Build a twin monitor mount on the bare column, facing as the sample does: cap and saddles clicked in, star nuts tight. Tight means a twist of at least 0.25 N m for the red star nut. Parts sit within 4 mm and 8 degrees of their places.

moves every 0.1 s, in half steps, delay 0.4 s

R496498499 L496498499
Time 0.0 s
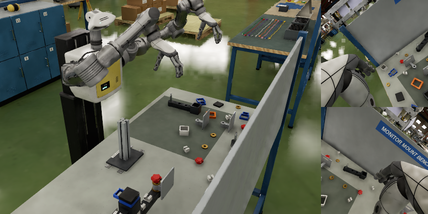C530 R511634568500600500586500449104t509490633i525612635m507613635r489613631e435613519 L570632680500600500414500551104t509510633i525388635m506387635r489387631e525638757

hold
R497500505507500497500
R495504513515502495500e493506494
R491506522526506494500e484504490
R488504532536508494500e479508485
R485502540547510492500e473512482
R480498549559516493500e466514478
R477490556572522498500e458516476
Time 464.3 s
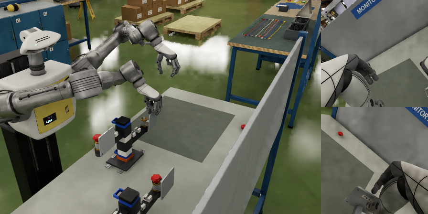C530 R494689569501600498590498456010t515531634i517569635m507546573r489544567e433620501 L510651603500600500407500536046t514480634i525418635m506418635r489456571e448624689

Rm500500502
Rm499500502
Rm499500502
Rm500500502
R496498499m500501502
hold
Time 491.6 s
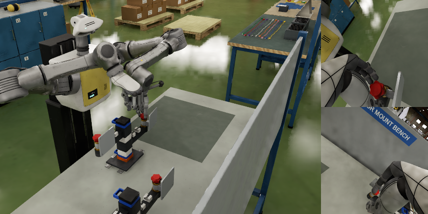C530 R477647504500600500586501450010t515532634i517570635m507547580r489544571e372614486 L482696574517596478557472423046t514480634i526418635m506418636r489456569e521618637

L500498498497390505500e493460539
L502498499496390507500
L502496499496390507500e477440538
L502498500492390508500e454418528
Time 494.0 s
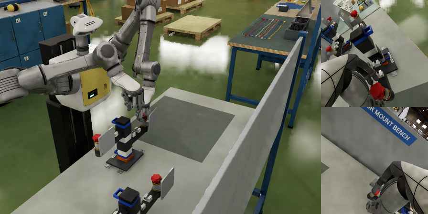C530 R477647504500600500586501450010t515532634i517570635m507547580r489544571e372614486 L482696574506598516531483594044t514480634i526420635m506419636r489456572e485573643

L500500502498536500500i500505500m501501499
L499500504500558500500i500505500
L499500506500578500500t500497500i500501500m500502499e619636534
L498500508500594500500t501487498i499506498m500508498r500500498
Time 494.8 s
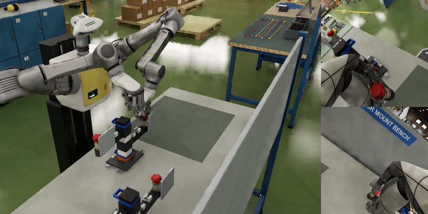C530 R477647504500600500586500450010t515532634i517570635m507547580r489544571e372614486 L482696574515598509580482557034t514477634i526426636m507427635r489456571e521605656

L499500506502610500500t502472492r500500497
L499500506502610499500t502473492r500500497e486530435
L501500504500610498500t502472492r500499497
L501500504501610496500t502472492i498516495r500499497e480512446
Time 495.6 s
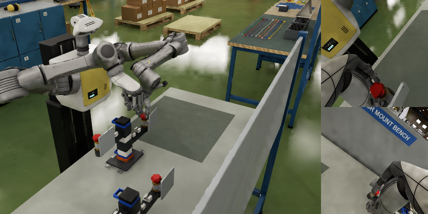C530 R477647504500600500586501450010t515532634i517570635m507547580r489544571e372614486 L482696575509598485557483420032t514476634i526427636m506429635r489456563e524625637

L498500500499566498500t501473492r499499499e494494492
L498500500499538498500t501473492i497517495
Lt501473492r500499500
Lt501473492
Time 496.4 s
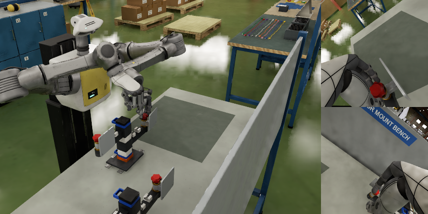C530 R477647504500600500586501450010t515532634i517570635m507547580r489544571e372614486 L482696575493599484461483410032t514475634i527426636m507428636r489453560e519623629

L496500499498496500500i500500499m500500499
L496500499498490500500t500501500i499500500
L496500501496478499500t500501500i499500500m500500499
L496500501494464501500t499503500i499499500m500499500
L495500503492442500500t499506500i499494500m500493500r500502503
L495500503490420500500t499504500i499494499m500492500r500503507e508490520
L495498503490404500500t500501500i499496499m500495499r500503507
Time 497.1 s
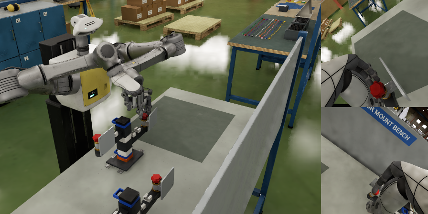C530 R477647504500600500586501450010t515532634i517570635m507547580r489544571e372614486 L482696575493598484464483408036t514477634i527424636m507425636r489453560e519623629

L495498503490394498500t500498500i500500499m500499500r500501506e511486533
L495500503492390498500i500501500m500501500r500500504e508480535
L494498501494390499500r500500503
L494498499497390497500m500501500r500500502e504476536
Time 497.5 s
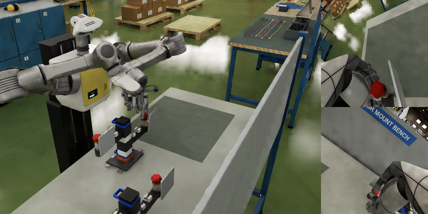C530 R477647504500600500586501450010t515532634i517570635m507547580r489544571e372614486 L482696574504597477513476404047t513481634i526418635m507418635r489456565e521622634

L497498497498390500500i500501500
L499498498498390501500e499466539
L500498498499392504500
L502498499496390507500e490454543
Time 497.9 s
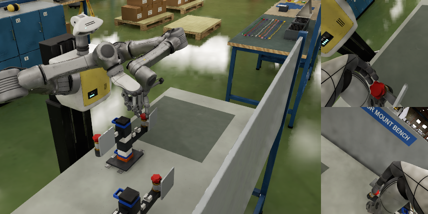C530 R477647504500600500586501450010t515532634i517570635m507547580r489544571e372614486 L481696574524596484578471445045t514480634i526418635m507418635r489456570e522617641

L504498499494390509500
L504498501492394508500e465428535
L504498501490400506500
L502496500490420506500e426406499
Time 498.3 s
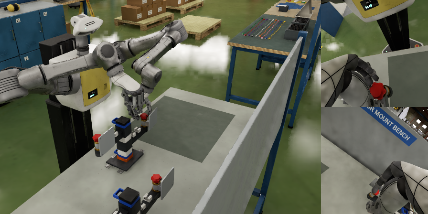C530 R477647504500600500586501450010t515532634i517570635m507547580r489544571e372614486 L481696574528596504595472511044t514480634i526419635m507419635r489456571e522611647

L500496502491442504500
L501498504493456503500e437438481
L499498506498476501500
hold
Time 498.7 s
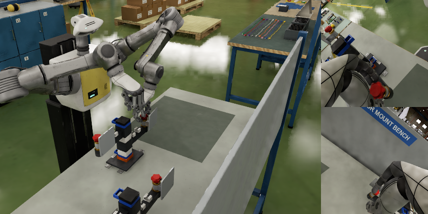C530 R477647504499600500586501450010t515532634i517570635m507547580r489544571e372614486 L482696574514598517559478578044t514480634i526419635m507419635r489456571e514595654

hold
hold
hold
hold
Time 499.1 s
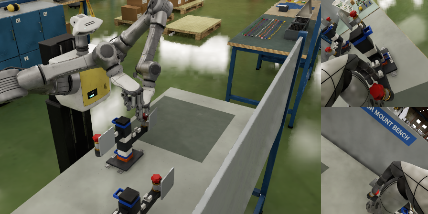C530 R476647504500600500586500450010t515532634i517570635m507547580r489544571e372614486 L482696574506598517531482593045t514480634i526419635m507419635r489456571e501581651

L499500504
L501500504
hold
L499500504
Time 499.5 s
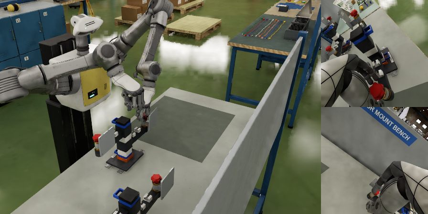C530 R477647504500600500586501450010t515532634i517570635m507547580r489544571e372614486 L482696574505598517531483594045t514480634i526419635m507419635r489456571e501581652

hold
Li500499500
Lt501497500i500503500m500504500
Lt501496500i500504500m500505500e508508502
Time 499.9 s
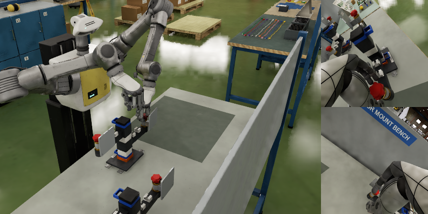C530 R477647504500600500586501450010t515532634i517570635m507547580r489544571e372614486 L482696574506598517531483594045t514480634i526419635m507419635r489456571e501581652

L497500503498504500500t501496500i500504500m500505500
L497500503498506500500t501496500i500504500m500505500e518514504
L498500501500514500500t500501500i500504500m500505500e523520505
L498500501500528500500i500504500m501500500
L497500503500548500500i500504500
L497500505500570500500t500498500i500499500m500501499
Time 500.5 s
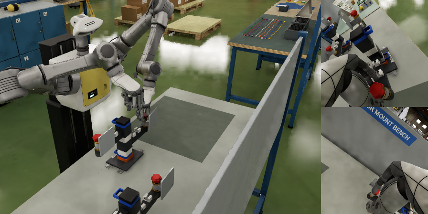C530 R477647504500600500586501450010t515532634i517570635m507547580r489544571e372614486 L482696574506599516532483593037t514477634i526423635m506424635r489456571e503583653

L499500506500590500500t501487498i499504499m499507498r500500499e583620505
L499500506502602500500t502476494i499510497m499512496r500500497
L497498505502608500500t502472492i498516496m500515495e538594460
L497498505502608500500t502474493r500500497
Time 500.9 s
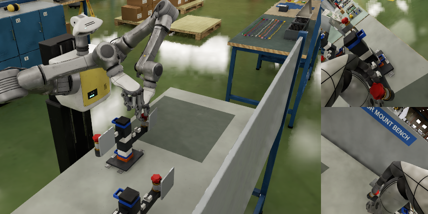C530 R476647504500600500586500450010t515532634i517570635m507547580r489544571e372614486 L482696574511598514557483581037t514479634i526426635m507425635r489456571e516597657

L497498505500610498500t502474493i498516496m500515495r500500497e506556438
L499498506500610498500t502473492i498515496r500500497
L501500506500608498500t502472492i498514496r500500497e489534434
L501500504500608498500t502472492m499513495r500499497
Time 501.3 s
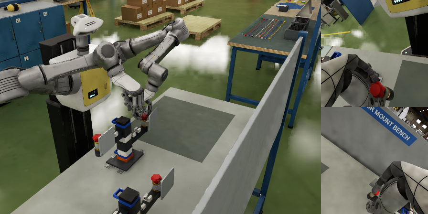C530 R477647504500600500586501450010t515532634i517570635m507547580r489544571e372614486 L482696574517599503597483518032t514475634i526426635m507427635r489456568e526618651

L501498502501608496500t502472492r500499497e479510442
L501498502501610496500t502472492r500499497e473494447
L501500502501610496500t502472492r500499498e477494458
L502500500499608496500t502473492e483500467
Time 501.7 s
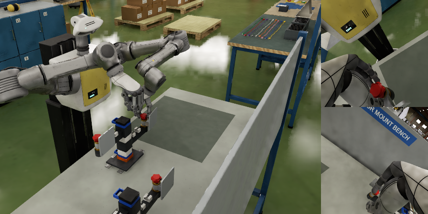C530 R477647504500600500586501450010t515532634i517570635m507547580r489544571e372614486 L482696574514599490585483450032t514476634i526427635m507428635r489456565e525624642

L502498500499596496500t501473492r500498499e487494478
L500498500499576498500t501473492
L498500500500548498500t501473492
L498500500499520498500t501473492i497515495
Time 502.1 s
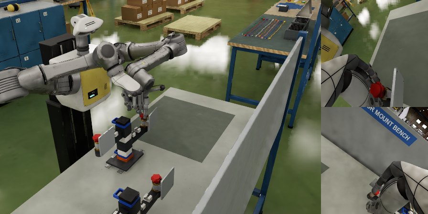C530 R477647504499600500586501450010t515532634i517570635m507547580r489544571e372614486 L482696575502598483521483404032t514475634i526427635m506428635r489455561e521625632

Lt501473492
L498498500499500498500t501474492
Lt501474492
Lt500475493i498515496
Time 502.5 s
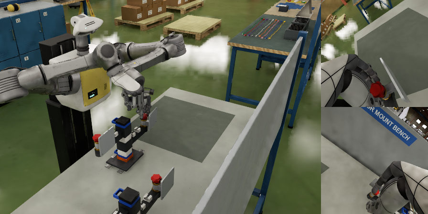C530 R477647504499600500586501450010t515532634i517570635m507547580r489544571e372614486 L482696575493599485464483408031t514475634i526427635m506428635r489453560e520625629

Lt500488497i499507498m500507498
Lt500501500i500501500m500501500
L498500500498496500500i500499500m500499500
L498500500498494500500t500501500
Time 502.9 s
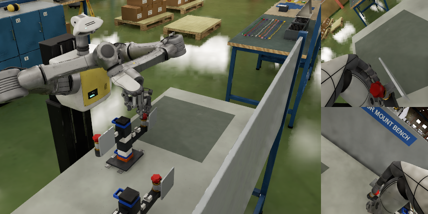C530 R477647504499600500586501450010t515532634i517570635m507547580r489544571e372614486 L482696575493599484464483408032t514475634i526426635m506427635r489453560e520625629

L500500502496484499500t500501500i499500500
L500500502494470499500t500502500i499500500m500499500e501494506
L498498501492450498500t499505500i499496500m500495500r500501501
L497498503492430500500t499503500i500495499m500493499r500502505
L497498503490412500500m501495499r500503507e511492525
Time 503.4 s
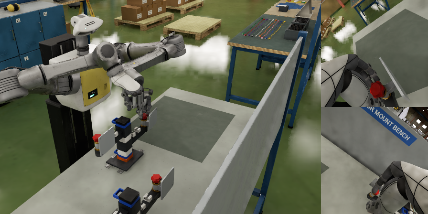C530 R477647504500600500586501450010t515532634i517570635m507547580r489544571e372614486 L482696575493598484467483407036t514476634i526423636m506425636r489453560e520625630

L495500503490400498500i500499500m501498500r500503507
L493498503490394498500r500501506e509484533
L496498501492392498500
L496498499496390499500e506476536
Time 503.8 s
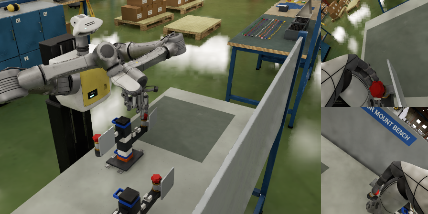C530 R476647504500600500586501450010t515532634i517570635m507547580r489544571e372614486 L482696574501598478500478402044t514480634i525420635m506420635r489454562e521624632

L497498497498392500500r500500501
L499498498498392500500e500468537
L500498498498392501500
L503498497497392505500e494462542
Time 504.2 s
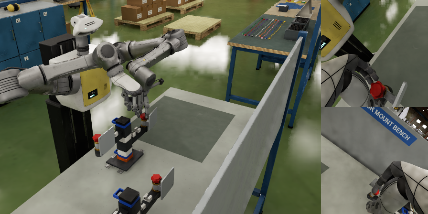C530 R477647504500600500586501450010t515532634i517570635m507547580r489544571e372614486 L482696574521596480568472433045t514480634i525419635m507418635r489457570e523620639

L502498499496392509500e486450542
L504498499494394509500
L504498501490398508500e460424530
L503498503490408506500
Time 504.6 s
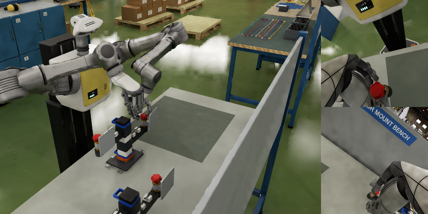C530 R477647504500600500586501450010t515532634i517570635m507547580r489544571e372614486 L482696574529596502596471504045t514480634i525419635m507418635r489457571e522612647

L503496503491428504500
L501498504493450503500e459452499
L499500506496474501500
hold
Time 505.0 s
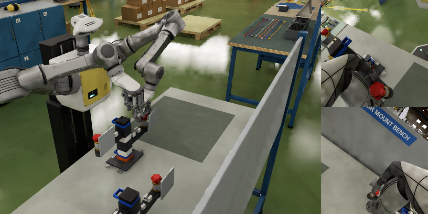C530 R477647504499600500586501450010t515532634i517570635m507547580r489544571e372614486 L482697574513598517558479579045t514480634i525419635m507418635r489457571e513593655

hold
hold
L495496503t500498500i500502500m500503500
L497496503500502500500t501496500i500505500m500505500
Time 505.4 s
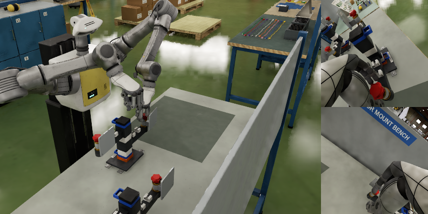C530 R476647504500600500586501450010t515532634i517570635m507547580r489544571e372614486 L482696574506598517531482594045t514480634i525419635m507418635r489457571e508587655

L500498502500506500500t501496500m500505500
L500500502498510500500t501496500i500505500m500505500
L498500501498518500500t500501500i500505500m500505500
L497500503500532500500m500505500
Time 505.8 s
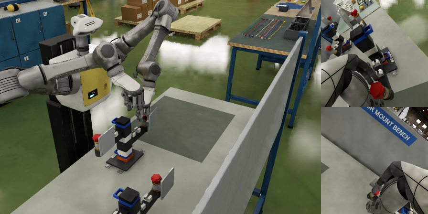C530 R477647504500600500586501450010t515532634i517570635m507547580r489544571e372614486 L482696574506598516531483594043t514479634i525420635m507420635r489457571e507587655

L497500503500556500500t500494499i500502499m500502499
L497500505500578500500t502481496i499505498m500506497r500500497
L498500508502594500500t503472493i499509497m500509496e569612493
L497498505502604500500t503470492i499512497m500512496r500500497e548600470
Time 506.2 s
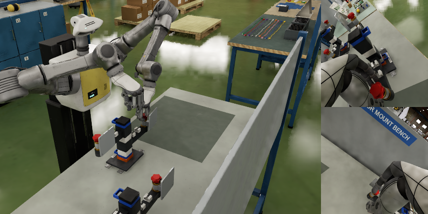C530 R477647504500600500586501450010t515532634i517570635m507547580r489544571e372614486 L482696574508599515541483590036t514478634i525426636m507426636r489457571e510589656

L495500505500608500500t502474493m499514495r500500497
L497500505500608498500t502473492i498514497r500500497e515568444
L499500506500606498500t502473492r500500497
L499500506502608499500t502473491m500513495r500499497e493540433
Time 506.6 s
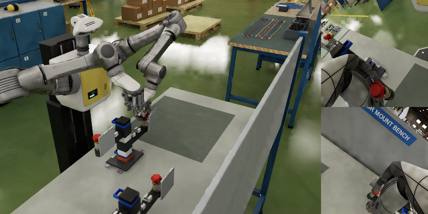C530 R477647504499600500586501450010t515532634i517570635m507547580r489544571e372614486 L482696574515598508585483550033t515474634i526425635m507425635r489456569e524611655

L499500504502608499500t502472491r500499497
L499500504500606498500t502472491r500499497e483522439
L501500504500606498500t502473492i498514496
L501500502501608496500t502473492r500499498e481512450
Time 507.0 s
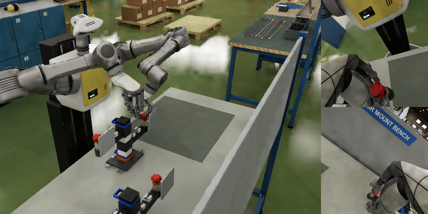C530 R477647504500600500586500450010t515532634i517570635m507547580r489544571e372614486 L482696574516598494595483473032t514475634i526427635m506427635r489456565e526623644

L501500502499608496500t502473492e479500458
L501500502499604496500t502473492r500498499e476478470
L500500500501586496500t502473492
L500500500501566496500t502473492e493496488
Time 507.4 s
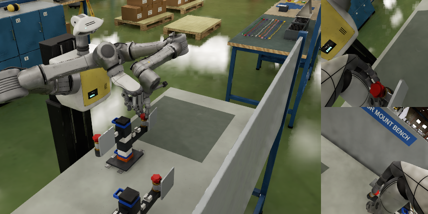C530 R477647504499600500586501450010t515532634i517570635m507547580r489544571e372614486 L482696575508599485555483418032t514475634i526426635m506427635r489455562e523627636

L500500500499536498500t502473492
Lt502473492
Lt502473492
Lt502473492
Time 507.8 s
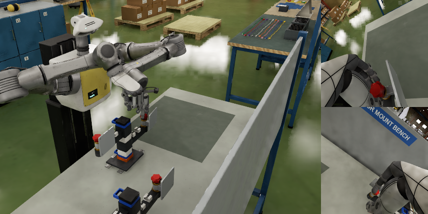C530 R477647504500600500586501450010t515532634i517570635m507547580r489544571e372614486 L482696575496599484479483404032t515474634i526426635m506427635r489453560e520625629

Lt501480495i498511497m500510497
Lt500493499i499504499m500503499
Lt500501500i500499500m500500499
L498500501498496500500m500500499
L498500501498492500500t500501500m500500499
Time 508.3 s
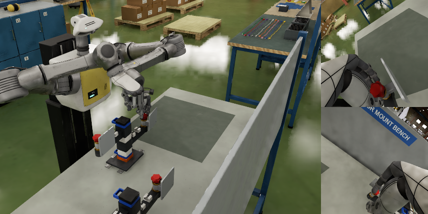C530 R477647504500600500586501450010t515532634i517570635m507547580r489544571e372614486 L482696575494599484469483406032t514475634i526426635m506426635r489453560e520624629

L500500502496480499500i499500500m500499500
L500500502494464499500t500503500i500498500m500497501
L497500503492444500500t499504500i500495500m500494501r500501503e505494513
L495500503490424500500i500495499r500503506
L495498503490408500500i499497500r500503507e512492529
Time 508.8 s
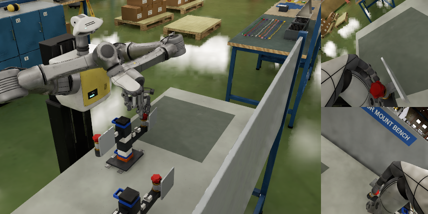C530 R477647504500600500586501450010t515532634i517570635m507547580r489544571e372614486 L482696575495598483473482405036t514476634i526423636m506424635r489453560e520624629

L495498503490398498500i499500500m501500500r500502507
L496498501493394496500i500501500e508482535
L496498501495394497500r500500503
L497496497496396499500t500499500e506476536
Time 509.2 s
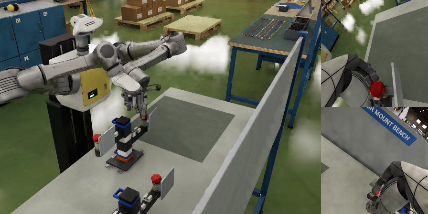C530 R477647504500600500586501450010t515532634i517570635m507547580r489544571e372614486 L482697574508597477529475407046t514480634i526418635m506418636r489456566e521622634

L499498498498396501500r500500501
L499498498498394501500e499468539
L500498498497394503500
L503496497497394505500e492456541
